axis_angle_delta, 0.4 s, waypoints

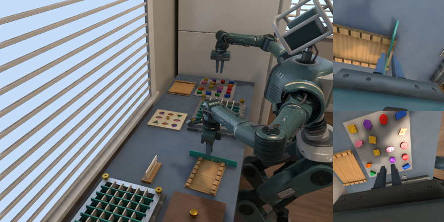R 432 -369 140, 0 0 -100, -100 0 0, 14. L 352 308 55, 0 0 -100, -8 -100 0, 17. Base. Camera 212 1241 799, 28 -81 -51, -95 -32 -1

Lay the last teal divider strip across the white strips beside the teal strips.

right position: 0.0 0.0 0.0; rotation: -0.26 -0.20 0.94 0.6
left position: 0.0 0.0 -2.2; rotation: -0.50 0.53 0.68 0.5
base: 0.0 0.0 0.0
